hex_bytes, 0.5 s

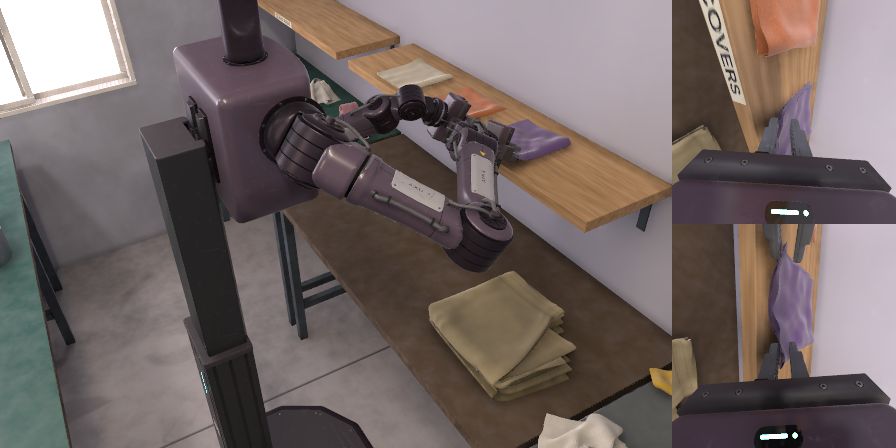R 361 781 1298, 65 51 56, 39 -86 33, 14. L 304 783 1415, 84 52 19, 50 -86 12, 17. Base. Camera 1176, -4 59 80, 100 7 0

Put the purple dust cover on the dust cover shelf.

7DA850801800800800BF78248487F9800800800BF3800800800
